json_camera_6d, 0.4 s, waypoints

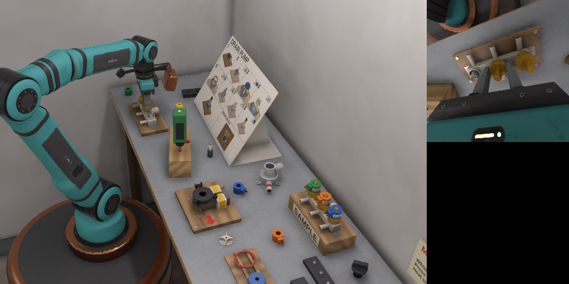R -245 -138 1916, -2 80 60, -28 -58 77, 34. Camera 1112, 2 -80 -60
{"arm": {"position": [-0.245, -0.138, 1.916], "rotation": [-0.961, 0.153, -0.230, -0.276, -0.580, 0.766], "gripper": 0.034}}

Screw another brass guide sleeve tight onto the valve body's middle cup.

{"arm": {"position": [-0.246, -0.137, 1.917], "rotation": [-0.996, 0.041, -0.083, -0.091, -0.598, 0.796], "gripper": 0.024}}
